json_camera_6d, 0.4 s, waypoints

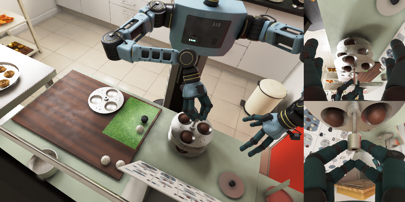R 177 60 723, 22 97 14, 91 -25 32, 16, tips 18 -16 131, 19 16 131, -19 6 127, -19 -5 127. L 351 126 707, -43 47 77, -37 69 -63, 112, tips 19 66 131, 19 -66 131, -19 -66 131, -19 66 131. Base. Camera 776, 9 -65 -76
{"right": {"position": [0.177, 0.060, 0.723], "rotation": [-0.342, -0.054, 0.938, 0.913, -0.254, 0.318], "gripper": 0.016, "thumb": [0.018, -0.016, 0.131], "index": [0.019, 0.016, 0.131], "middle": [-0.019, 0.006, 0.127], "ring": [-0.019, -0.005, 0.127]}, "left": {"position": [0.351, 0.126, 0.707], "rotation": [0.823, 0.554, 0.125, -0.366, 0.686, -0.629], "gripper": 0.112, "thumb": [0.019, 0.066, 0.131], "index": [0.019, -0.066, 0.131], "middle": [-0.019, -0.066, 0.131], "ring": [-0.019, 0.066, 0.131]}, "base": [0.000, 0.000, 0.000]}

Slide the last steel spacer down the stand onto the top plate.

{"right": {"position": [0.174, 0.083, 0.750], "rotation": [-0.347, -0.052, 0.936, 0.910, -0.260, 0.323], "gripper": 0.001, "thumb": [0.018, -0.003, 0.126], "index": [0.019, -0.007, 0.120], "middle": [-0.019, -0.003, 0.122], "ring": [-0.019, 0.004, 0.122]}, "left": {"position": [0.351, 0.125, 0.707], "rotation": [0.824, 0.553, 0.124, -0.366, 0.686, -0.629], "gripper": 0.112, "thumb": [0.019, 0.066, 0.131], "index": [0.019, -0.066, 0.131], "middle": [-0.019, -0.066, 0.131], "ring": [-0.019, 0.066, 0.131]}, "base": [0.000, 0.000, 0.000]}
